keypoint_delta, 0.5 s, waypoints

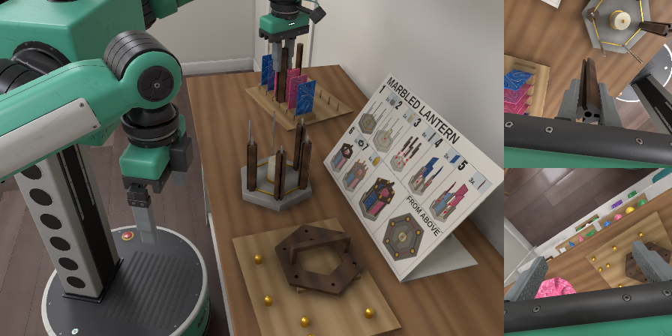R -121 418 437, 0 100 0, 18 0 98, 110. L 77 442 953, 0 100 1, -83 0 -56, 22. Base. Camera 740, 1 63 78, 100 -1 0

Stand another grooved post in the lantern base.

R500500500499500500499500500 L485500468518500511482500487 B500500500
